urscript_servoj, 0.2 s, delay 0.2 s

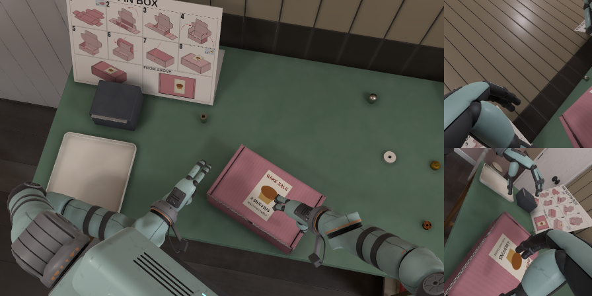R joints 107 50 -130 113 25 6 59, 403 -79 149, 2 7 -100, 15 99 7, 70, tips 13 -2 104, 18 81 105, 3 81 105. L joints 9 45 -61 139 -29 -92 107, 355 150 165, 71 1 -71, -71 -1 -71, 70, tips 12 2 105, 18 -80 105, 3 -80 106. Torso joints 298. Base. Camera 69 -109 1347, 30 21 -93, 57 -82 0
servoj([1.8697, 0.8757, -2.2731, 1.9653, 0.4372, 0.1073, 1.0340]) # right
rq_move(33) # right
set_thumb([0.013, -0.002, 0.104]) # right
set_index([0.018, 0.081, 0.105]) # right
set_middle([0.003, 0.081, 0.105]) # right
servoj([0.1493, 0.7876, -1.0730, 2.4277, -0.4994, -1.6011, 1.8617]) # left
rq_move(34) # left
set_thumb([0.012, 0.002, 0.105]) # left
set_index([0.018, -0.080, 0.105]) # left
set_middle([0.003, -0.080, 0.106]) # left
set_torso([0.298])
set_base([0.000, 0.000, 0.0000])

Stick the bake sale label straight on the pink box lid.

servoj([1.8744, 1.1905, -2.3634, 2.0113, 0.3505, 0.2506, 0.9406]) # right
set_index([0.018, 0.080, 0.105]) # right
set_middle([0.003, 0.082, 0.105]) # right
servoj([0.1493, 0.7863, -1.0729, 2.4271, -0.4990, -1.6024, 1.8609]) # left
set_thumb([0.013, 0.002, 0.105]) # left
set_base([0.000, 0.000, -0.0003])
